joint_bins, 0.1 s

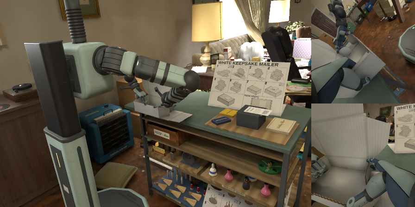R joints 62 53 73 109 -7 22 -41, 476 -75 776, 6 79 -61, 99 -13 -8, 81, tips 19 -31 90, 27 110 90, 0 109 92, -11 109 89. L joints 88 35 57 84 26 -24 -123, 482 124 743, 0 1 -100, -1 100 1, 4, tips 12 -31 103, 14 -47 104, 3 -48 103, -10 -50 101. Torso joints 700. Base. Camera -503 -949 1283, 68 65 -35, 66 -74 -9

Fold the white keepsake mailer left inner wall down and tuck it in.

128 128 128 128 128 128 128 255 128 128 128 128 128 128 129 127 130 128 128 128 128 128 128 128 128 128 128 0 128 128 128 128 128 128 128 128 128 128 128 128 128 128 128 128
